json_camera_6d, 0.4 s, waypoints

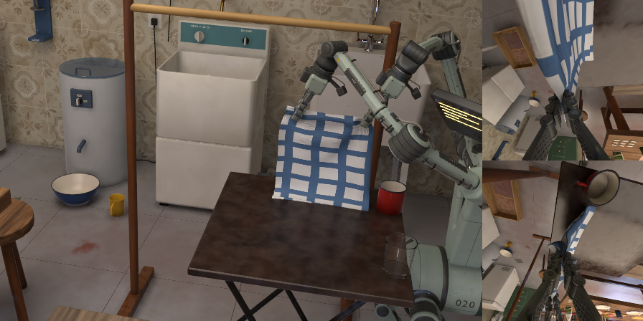R 377 -119 1817, -48 76 43, -16 41 -90, 4. L 172 -142 1841, -37 70 61, -18 59 -79, 4. Camera 1664, 6 -91 -42
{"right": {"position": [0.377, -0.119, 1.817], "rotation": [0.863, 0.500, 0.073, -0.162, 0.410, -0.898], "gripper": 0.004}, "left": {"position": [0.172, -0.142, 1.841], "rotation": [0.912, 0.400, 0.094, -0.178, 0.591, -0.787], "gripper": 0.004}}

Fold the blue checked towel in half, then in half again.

{"right": {"position": [0.382, -0.175, 1.805], "rotation": [0.838, 0.537, 0.094, -0.162, 0.410, -0.898], "gripper": 0.005}, "left": {"position": [0.177, -0.198, 1.828], "rotation": [0.891, 0.430, 0.147, -0.177, 0.625, -0.761], "gripper": 0.006}}
